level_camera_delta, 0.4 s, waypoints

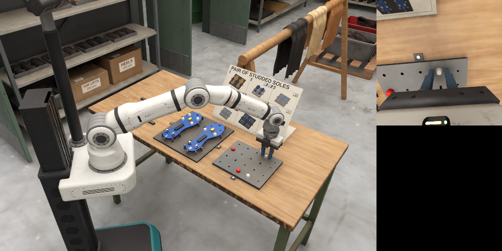R 370 1005 1129, 1 100 0, 77 0 -64, 27. Base. Camera 1022, 0 59 80, 100 0 0

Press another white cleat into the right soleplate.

R500503500500500500473 B500500500
